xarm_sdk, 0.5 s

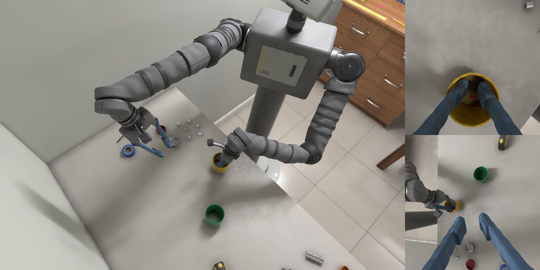R 641 -252 388, -11 44 -89, 92 -30 -26, 24. L 445 -106 42, 2 -26 -97, -100 -5 0, 18. Camera 984 25 1163, -49 -20 -85, -40 92 2
right.set_servo_cartesian([640.9, -251.8, 387.6, -163.6, -21.6, 66.0])
right.set_gripper_position(165)
left.set_servo_cartesian([445.1, -105.7, 41.5, -179.9, -15.1, -87.0])
left.set_gripper_position(126)

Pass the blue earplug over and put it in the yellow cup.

right.set_servo_cartesian([640.9, -251.9, 387.5, -163.6, -21.6, 66.0])
right.set_gripper_position(169)
left.set_servo_cartesian([445.0, -98.9, 76.4, -179.9, -15.1, -86.9])
left.set_gripper_position(105)
